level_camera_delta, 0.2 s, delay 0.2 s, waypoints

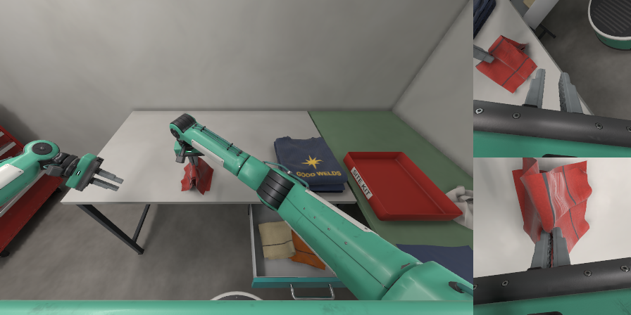R -181 553 516, -1 99 12, -100 0 -8, 4. L -417 497 361, 77 64 -4, -55 63 -55, 20. Base. Head 0 45. Camera 1469, 0 71 70, 100 0 0

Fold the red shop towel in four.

R509459487504498499502 L500500501501501500500 B500500500 E500500
